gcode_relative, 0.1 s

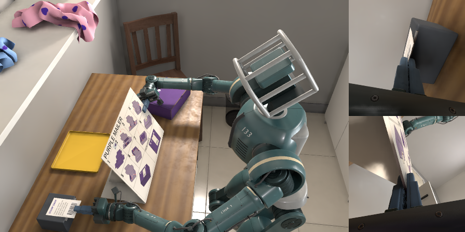R 520 -295 983, 15 99 -2, -87 15 47, 3. L 749 173 899, 99 -13 -5, -5 1 -100, 0. Base. Camera 365 863 2009, 1 -73 -68, -100 1 -2

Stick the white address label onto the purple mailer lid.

T1 G91 G1 X0.0 Y0.0 Z0.0 A0.0 B0.0 C0.0 S0.0
T2 G91 G1 X-12.0 Y1.3 Z10.5 A0.0 B0.0 C0.0 S0.4
